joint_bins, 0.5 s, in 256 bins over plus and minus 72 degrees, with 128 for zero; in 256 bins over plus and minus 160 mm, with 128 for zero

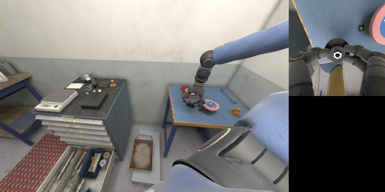R joints 11 122 -33 127 -56 13 -98, 410 -659 101, 0 0 -100, -80 -60 1, 33, tips 0 -28 158, 15 27 160, -15 28 160. Torso joints 652. Base. Head -32 38. Camera 126 -54 629, 67 -41 -63, -52 -85 0

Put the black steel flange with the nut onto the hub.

136 136 114 121 132 136 114 31 128 128 128 128 128 128 128 128 128 128 128 128 128 128 128
